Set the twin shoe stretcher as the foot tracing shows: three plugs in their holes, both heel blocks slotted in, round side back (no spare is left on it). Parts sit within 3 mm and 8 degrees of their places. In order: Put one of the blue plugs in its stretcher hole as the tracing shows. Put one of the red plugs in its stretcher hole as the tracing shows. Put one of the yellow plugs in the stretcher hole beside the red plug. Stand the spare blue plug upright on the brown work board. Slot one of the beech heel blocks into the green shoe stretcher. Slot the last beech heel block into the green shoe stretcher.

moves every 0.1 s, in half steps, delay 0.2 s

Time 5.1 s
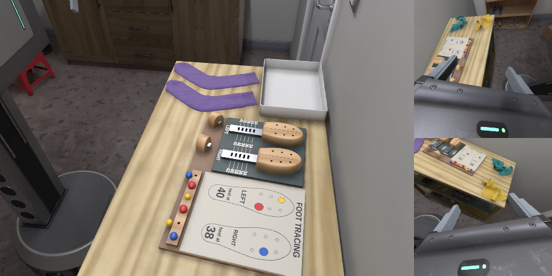C545 R366594314581558505531466411110e265589337 L422579466513559420407536512110e428562576

hold
B502500496
B507500487
B514500473
R502502498 B520499459
L506502496 B526499447
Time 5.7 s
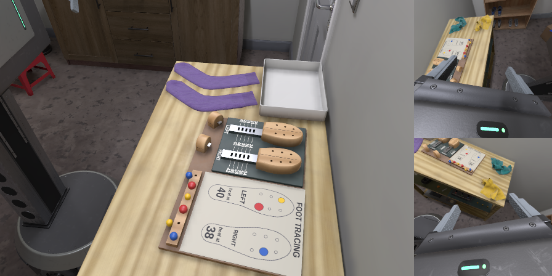C545 R364594313581558504528466411110e264589338 L423579464511559420408536514110e431562575

R500502498 B531498438
B536498431
L500500498 B538497425
R500500498 B539497424
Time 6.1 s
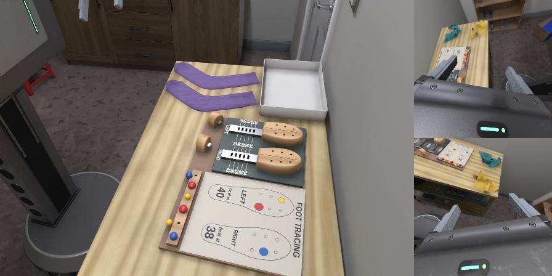C545 R349594307581558490513466407110e256589346 L434579446498559419411536529110e456562556

B540497423
B538497428
B534498433
B531498439
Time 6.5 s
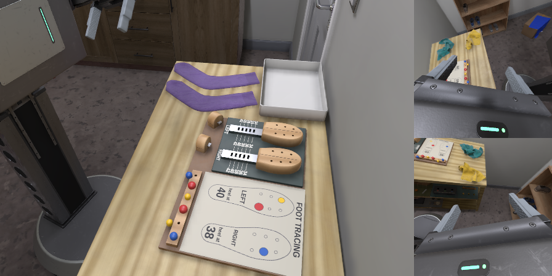C545 R330594302577558472492466406110e247589362 L443579418480559422420536548110e489562521

B527498449
R500500500 B520499460
R502500500 B513499475
B507499487
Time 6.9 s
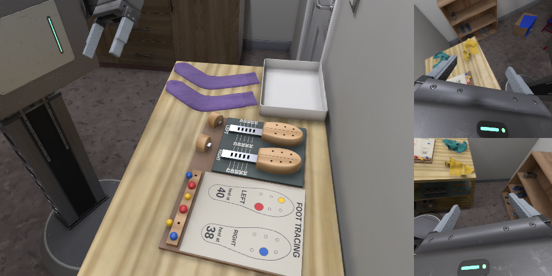C545 R313594301571558460476466409110e242589375 L445579396466559427430536561110e509562487

R500498504 L498498506
R502498502
hold
hold
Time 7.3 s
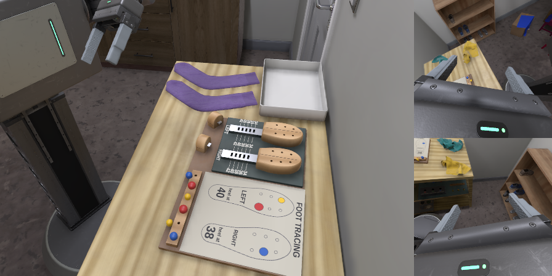C545 R311594301569558457473466410110e242589378 L445579392464559428432536564110e514562478

hold
hold
hold
L504510496502498500460 B500500500
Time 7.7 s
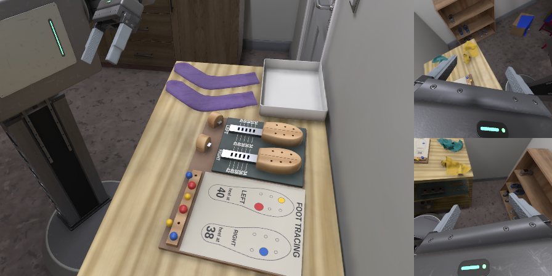C545 R311594301569558457473466410110e242589378 L445579392464559428432536564110e514562478

L508522488506494502460
L516546472514488504460
L525566460520482506460
L531584450526476508460
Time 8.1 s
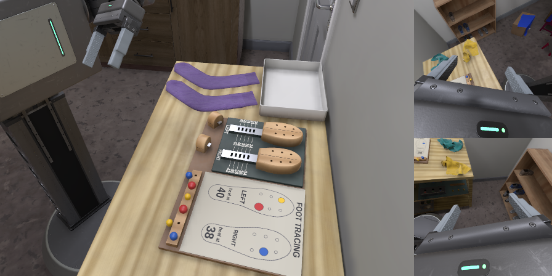C545 R311594301569558457473466410110e242589378 L447583390466562429429532562094e514563475

L537594444528472508460
L539600442530470508462e491512448
L539600442528468506500e489510448
L539598444526466506500e485514444
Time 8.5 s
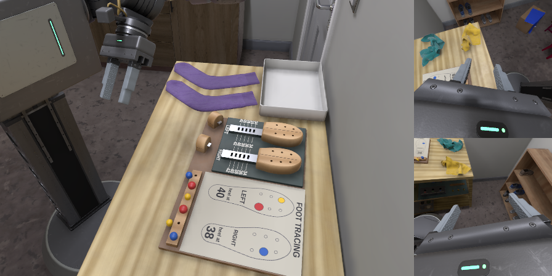C545 R311594301569558457473466410110e242589378 L452599380472571435419519555044e513568467

L537600444526466504500e483518438
L539600442526466504500e479510438
L539600442524466504500e475514436
L539598442522464502500e473526434
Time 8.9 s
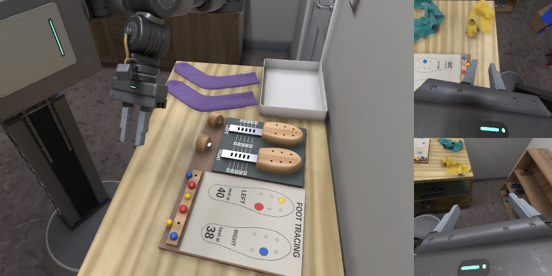C545 R311594301569558457473466410110e242588378 L461621368484582446407505536027e509571453

L539598442522462502500
L539600442522462500500
L537602444520462500500
L535602448518462498500
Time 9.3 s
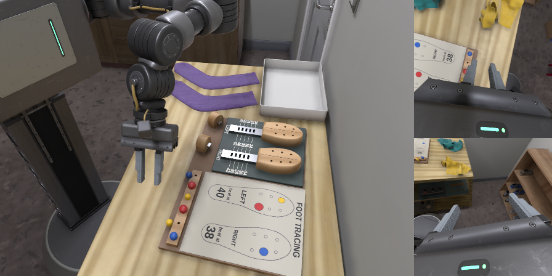C545 R311594301569558457473466410110e242589378 L469640357494590456401499512027e504577439

L533602454516464498500
L524592466512474498500
L516576476506486498500
L508550488
